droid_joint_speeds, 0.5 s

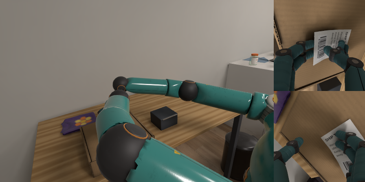R joints 126 30 -66 43 77 -80 -156, 751 -20 917, 40 11 -91, -87 -26 -41, 66, tips 0 -42 146, 12 40 147, -12 41 147. L joints 145 47 -107 78 -69 58 24, 656 18 910, 33 -21 -92, 77 -51 39, 16, tips 0 17 145, 12 -16 146, -12 -16 147. Torso joints 324. Base. Camera 248 439 1362, 52 -76 -39, -84 -53 -9

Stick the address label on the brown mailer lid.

[0.00, 0.00, 0.00, -0.01, 0.00, 0.00, 0.00, 0.41, 0.000, 0.000, 0.000, 0.000, 0.002, -0.001, 0.000, 0.000, 0.000, -0.02, -0.07, 0.02, -0.13, 0.08, 0.13, -0.08, 0.87, 0.000, 0.000, 0.000, 0.000, 0.000, 0.000, 0.000, 0.000, 0.000, 0.000, 0.000, 0.000, 0.000]
